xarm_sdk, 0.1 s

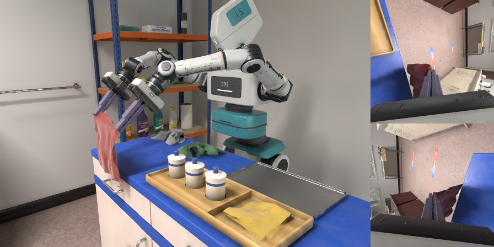R 754 -100 193, 71 15 -69, -69 0 -72, 2. L 756 107 177, 72 -7 -69, 69 0 72, 2. Base. Camera 1114 934 404, -59 -77 -24, -79 61 -1
right.set_servo_cartesian([753.8, -99.5, 192.7, -133.5, 6.0, -83.9])
right.set_gripper_position(12)
left.set_servo_cartesian([755.8, 107.3, 177.1, 133.8, 2.7, 86.9])
left.set_gripper_position(11)
base.move(0.0, 0.0, 0.0)

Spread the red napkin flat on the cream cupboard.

right.set_servo_cartesian([753.6, -99.5, 165.8, -133.6, 6.0, -84.0])
right.set_gripper_position(2)
left.set_servo_cartesian([755.7, 107.0, 150.6, 133.8, 2.7, 86.9])
left.set_gripper_position(32)
